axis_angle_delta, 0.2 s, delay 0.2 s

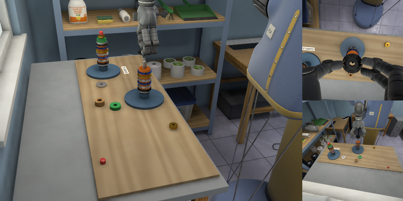R 613 -135 232, 1 0 -100, -18 98 0, 46, tips 0 -36 161, 15 32 161, -15 32 161. Base. Camera 731 975 668, -11 -85 -51, -99 12 2

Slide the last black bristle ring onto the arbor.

position: 0.0 0.1 -3.7; gripper: 3.1; thumb: 0.0 1.0 -0.4; index: 0.0 -0.8 -0.3; middle: 0.0 -0.8 -0.3
base: 0.0 0.0 0.0
